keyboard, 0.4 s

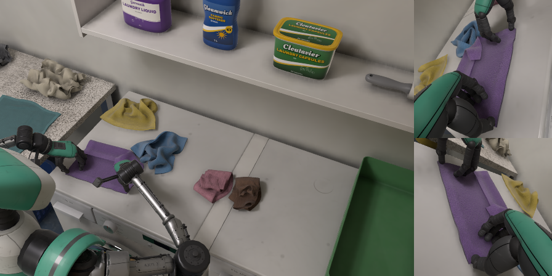R -286 1199 917, -1 100 5, -39 -5 92, 34, tips 15 23 125, 21 72 126, 4 71 126, -13 72 121, -27 74 109. L -482 1198 985, 5 100 2, -95 6 -32, 34, tips 15 -23 125, 21 -71 126, 5 -72 125, -13 -72 122, -27 -74 109. Base. Camera 2066, 0 72 69, 100 0 0

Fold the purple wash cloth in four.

R> a1 f1 w3 x16 thumb -3 10 0 index 0 -11 0 middle 0 -8 0 ring 0 -6 0 little 0 -8 0 L> d4 f1 w1 x17 thumb 0 -9 0 index 0 9 0 middle -1 9 1 ring 0 8 0 little 0 8 0
